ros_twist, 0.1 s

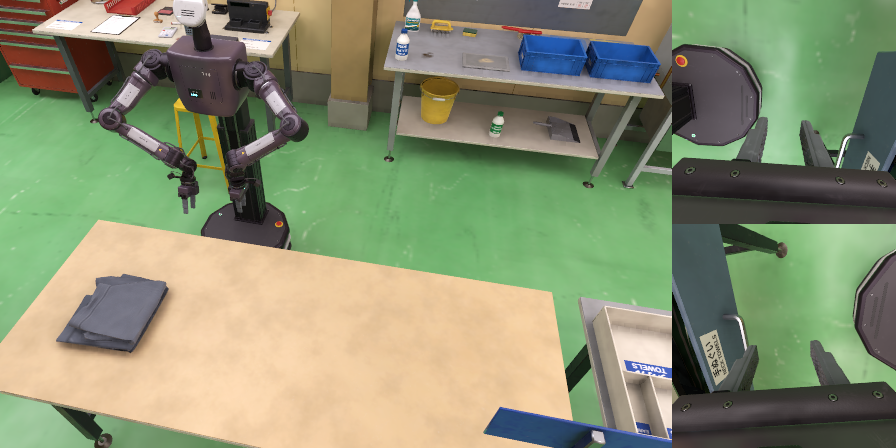R 363 -68 750, 38 1 -93, -93 -2 -38, 60. L 335 183 791, 6 0 -100, 100 2 6, 37. Base. Camera 1700 905 2217, -68 -14 -72, -22 98 1

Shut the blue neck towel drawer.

finished: true
